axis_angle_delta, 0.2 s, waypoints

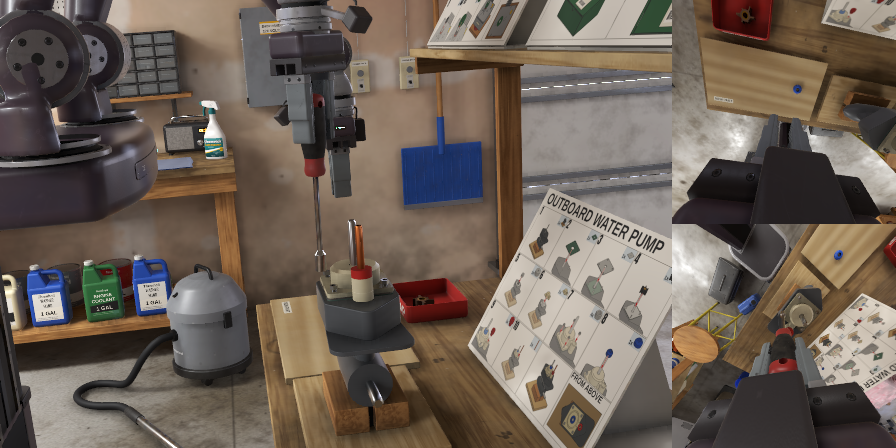R 367 -122 419, 0 -1 -100, 67 75 -1, 32. L 437 185 284, 1 0 -100, 0 -100 0, 19. Base. Camera 267 -1110 533, 12 97 -23, 99 -14 -7

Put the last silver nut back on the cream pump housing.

right position: 0.7 -0.6 -0.3; rotation: -0.12 -0.36 0.92 0.8; gripper: 2.3
left position: 0.0 0.0 0.0
base: 0.0 0.0 0.0
